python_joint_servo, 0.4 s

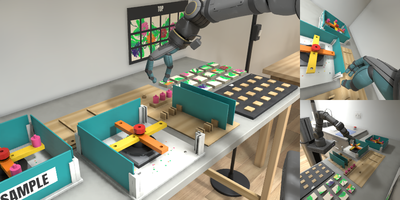R joints 6 20 -16 88 38 50 -61, 556 -91 163, 0 -1 -100, 93 37 -1, 19, tips 13 24 105, 20 55 105, 5 55 105. Torso joints 525. Base. Camera 236 645 478, 39 -81 -43, -90 -43 0
arm.servo_j([0.113, 0.357, -0.275, 1.528, 0.669, 0.867, -1.071])
arm.gripper.move(0.019)
arm.move_thumb(0.013, 0.024, 0.105)
arm.move_index(0.020, 0.055, 0.105)
arm.move_middle(0.005, 0.055, 0.105)
torso.move(0.525)
base.move(0.000, 0.000, 0.000)

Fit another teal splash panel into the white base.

arm.servo_j([0.481, 0.523, -0.201, 1.347, 0.750, 1.426, -1.867])
arm.move_middle(0.005, 0.056, 0.105)
